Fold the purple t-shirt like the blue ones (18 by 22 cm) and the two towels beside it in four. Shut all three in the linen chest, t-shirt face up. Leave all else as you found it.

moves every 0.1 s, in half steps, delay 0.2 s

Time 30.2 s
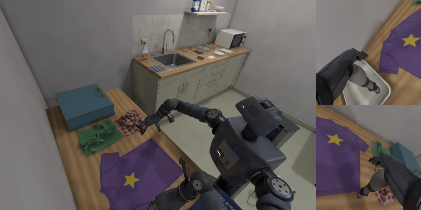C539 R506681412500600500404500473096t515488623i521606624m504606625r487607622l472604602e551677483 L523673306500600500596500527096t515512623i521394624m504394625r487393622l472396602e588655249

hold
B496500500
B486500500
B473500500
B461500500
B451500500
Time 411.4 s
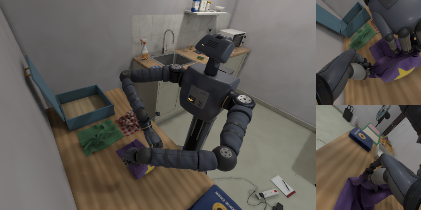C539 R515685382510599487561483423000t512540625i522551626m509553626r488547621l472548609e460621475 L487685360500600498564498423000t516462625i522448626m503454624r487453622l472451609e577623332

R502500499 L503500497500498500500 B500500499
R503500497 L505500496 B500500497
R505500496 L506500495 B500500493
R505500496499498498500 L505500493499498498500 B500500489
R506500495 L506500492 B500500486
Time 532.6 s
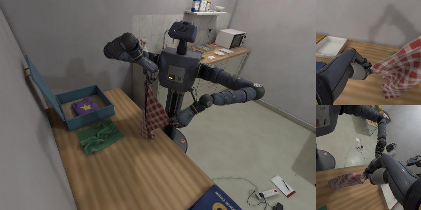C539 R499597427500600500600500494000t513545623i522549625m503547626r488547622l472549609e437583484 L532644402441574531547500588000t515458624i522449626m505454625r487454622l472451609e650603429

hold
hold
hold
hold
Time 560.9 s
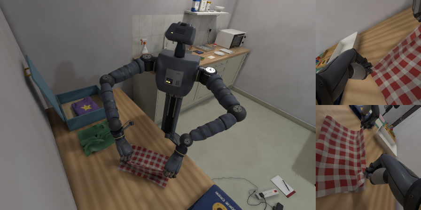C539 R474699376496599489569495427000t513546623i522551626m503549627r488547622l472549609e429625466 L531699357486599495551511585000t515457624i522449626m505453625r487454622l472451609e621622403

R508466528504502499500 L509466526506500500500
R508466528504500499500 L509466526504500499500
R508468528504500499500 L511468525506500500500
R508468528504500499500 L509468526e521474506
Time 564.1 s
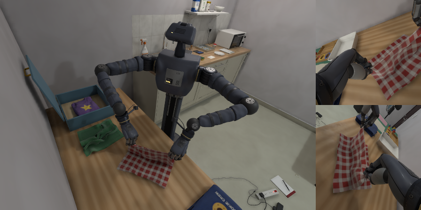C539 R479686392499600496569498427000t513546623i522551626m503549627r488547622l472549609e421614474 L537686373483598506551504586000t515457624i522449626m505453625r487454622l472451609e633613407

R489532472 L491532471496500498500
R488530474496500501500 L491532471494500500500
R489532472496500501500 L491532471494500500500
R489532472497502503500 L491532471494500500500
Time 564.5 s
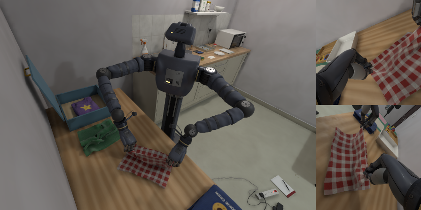C539 R477693386498600494568497427000t513546623i522551626m503549627r488547622l472549609e424618471 L535693366484599503552506585000t515457624i522449626m505453625r487454622l472451609e629617405

R489532472495502504500 L491532471493498498500
R491532474494500502500 L491534474493498498500e478520496
R489534475494500502500 L492534472493500501500e478518496
R490536477494500502500 L492536475492500499500e480524499
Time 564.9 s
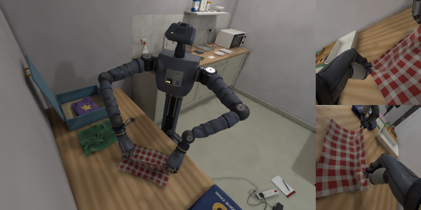C539 R475700380497600491568496427000t513546623i522551626m503549627r488547622l472549609e427623468 L533699360485599499551509586000t515457624i522449626m505453625r487454622l472451609e624621404

R490534477493500501500 L493536477490500498500
R492530478493500501500 L494532478492500499500
R493528482494502502500 L494526481493500501500
R494522487495502504500 L495520485494500500500
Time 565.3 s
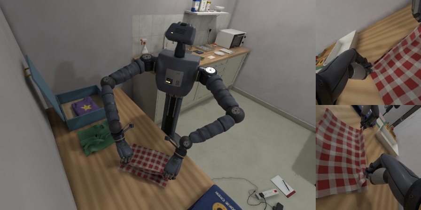C539 R473708374496599486569493428000t513546623i522551626m503549627r488547622l472549609e432631465 L531708354486599492551514585000t515457624i522449626m505453625r487454622l472451609e619628403

R495514491 L496516490494500500500
R496506495497500500500 L499508493
L502504499
hold
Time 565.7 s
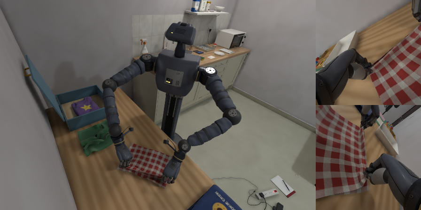C539 R472711372495599484569492428000t513546623i522551626m503549627r488547622l472549609e433634464 L530711352485598489551517584000t515457624i522449626m505453625r487454622l472451609e617631403

hold
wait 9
R497506497 L499506493
R495514491 L496512490499500498500
R495518488 L495516488
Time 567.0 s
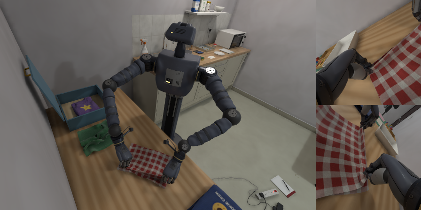C539 R472711371495598483569491428000t513546623i522551626m503549627r488547622l472549609e433634464 L530711352485598489551517584000t515457624i522449626m505453625r487454622l472451609e617631404

R494516490 L497516487499500498500
R496508493 L499510493
L502504499499500498500
R498502501
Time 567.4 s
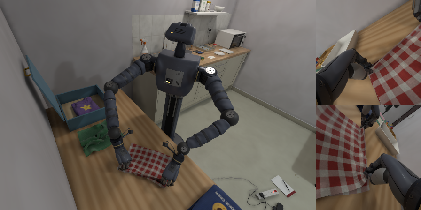C539 R472714369495599484569492428000t513546623i522551626m503549627r488547622l472549609e436637463 L529714350486598488551517584000t515457624i522449626m505453625r487454622l472451609e614633403

R498502501
hold
Rt507535479i496475487m503486492l500501500 L502502499502500499500t506462477i496527486m500511493r500499500
R493502498503500500500t505521489i498488495m502495495r499506501l499506501 L499502496t504476487i497515493m500502497r500493500l499494501
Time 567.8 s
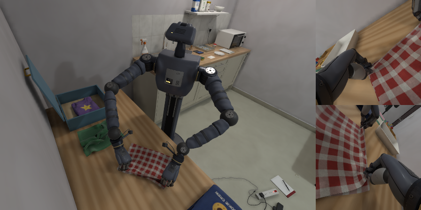C539 R472715369495598483569491428000t513546623i522551626m503549627r488547622l472549609e436638463 L529715349487598488551517584000t515457624i522449626m505453625r487454622l472451609e614634403

R488502495504500499500t502496500i499504499m501511500r500511500l499512501 L499502493502500496500t501501498i499495499m499491499r499487500l499487501
R483502493507502499500t502483502i499514500m501516500r500515500l500519501 L500502487505498493500t501515501i500486501m499483501r500484501l500484500
R481502493507502499500t503479502i499514499m501515499r501510499l501513499 L498502486505498493500t501518502i502487499m499483501r501490500l500490500
R482500492506500498500t503482502i499513499m501508498r500509500 L495500488503500495500t499519502i501489498m500484501r501492500l501494499
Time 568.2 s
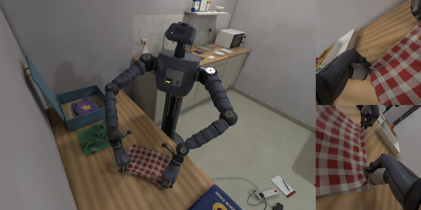C539 R469715368495599487568494427001t513542623i521556626m503560627r487557622l471560610e438639462 L529715348490599490551514585000t516457622i521442626m504447624r487442622l471440610e611632402

R483498493506500498500t500493501i500504500m500502499l501503499 L496500490503500495500t500507501i500496499m500494500l501496499
R483498493504500499500t500499500r500504500 L496498490503500495500t500501500i499500500m500499500
R482498494504500499500 L496498490503500495500t500498500i500502501e475484493
R482498494504500499500i500499500m500499500 L498498489
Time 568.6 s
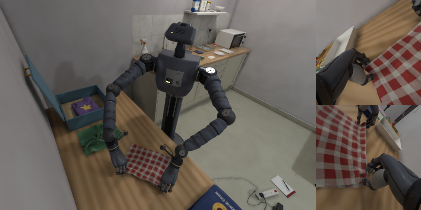C539 R465715367497600491568496427025t515526625i521567626m504567626r488566622l472568609e440640460 L528715345494600493551509585026t515474625i521433625m504433625r488434622l472433609e607630401

R481498493t500501500 L495496488500500497500
R482496494502500499500 L499498490502500496500
R483496496504500499500 L498496491502500496500
R484492500504500499500 L498490494503500497500
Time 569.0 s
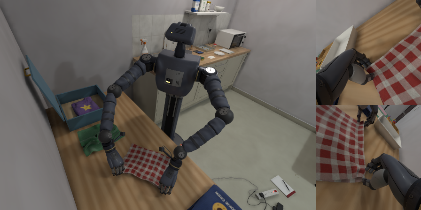C539 R461715365498600493568497427023t516528624i521566626m504566625r488566621l473568609e442640458 L528715343497600494551507586023t515472624i521434626m504434625r488434622l473432609e603627400

R490486504504500499500 L499486498505500496500
R494482508504500499500e489482499 L503484500
R497482508 L501482502502500499500
R497482505502500499500 L503480503503500500500
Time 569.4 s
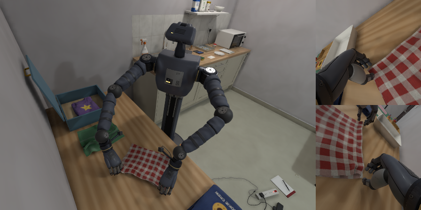C539 R459712366499600497568498427023t516528624i521566626m504566625r488566621l473568609e443639457 L528713342499600496551503586023t515472624i521434626m504434625r488434622l473432609e601626400

R500480503 L503480503503500500500
R500480503503500500500 L504482502502500499500
R501482504503500500500 L504482505502500499500
R501482504502500499500 L502480506503500500500
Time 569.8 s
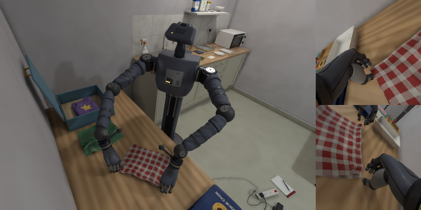C539 R459708367499600498568499427023t516528624i521566626m504566625r488566621l473568609e440636458 L528708343499600498551502586023t515472624i521434626m504434625r488434622l473432609e603623400

R501482504502500499500 L504482505
R503484503 L504484505502500499500
R503488503 L504486505e500484497
R501490502502500499500 L503490503
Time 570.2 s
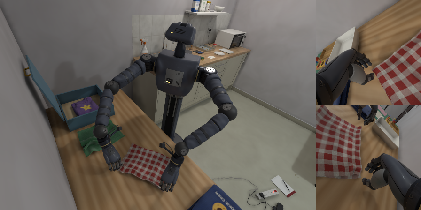C539 R459704368500600499568500427023t516528624i521566626m504566625r488566621l473568609e438634459 L529704344500600499551501586023t515472624i521434626m504434625r488434622l473432609e605620399

R501492502 L501494502
hold
hold
R505494506500498500500 L503496500500506500500
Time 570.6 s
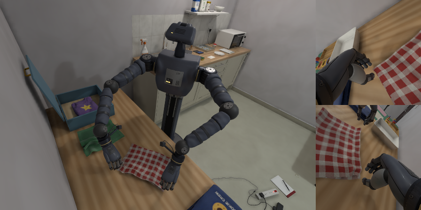C539 R459702368500600500568500427023t516528624i521566626m504566625r488566621l473568609e437632459 L530702344500600500551500586023t515472624i521434626m504434625r488434622l473432609e606618399

R513486515500494500500 L504490502500514500500
R522478526500490500500 L510484502500524500500
R527472532500488500500 L513482502502530499500
R530470535500488500500e475474517 L513480502500532500500
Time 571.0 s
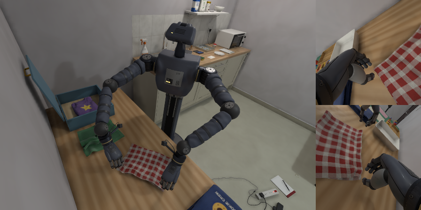C539 R461700370500600500571500429023t516528624i521566626m504566625r488566621l473568609e436631461 L530701344500600500558500582023t515472624i521434626m504434625r488434622l473432609e607617399

R530470535500488500500 L511480501500532500500
R529472533500488500500 L511480501500532500500
R529472533502488499500 L511482501500532500500
R526474530502488499500 L511482501500530500500
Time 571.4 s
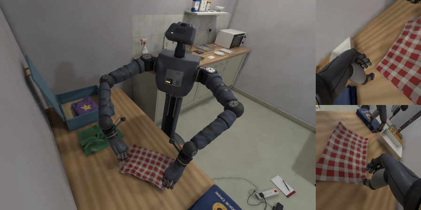C539 R469693379500600499578500437023t516528624i521566626m504566625r488566621l473568609e429626466 L533696345500600500578500563023t515472624i521434626m504434625r488434622l473432609e613615400

R522476526500490500500 L510484502500526500500
R517482520500492500500 L507490502500520500500
R512490514 L504492502500514500500
R505494506502498499500 L503496500
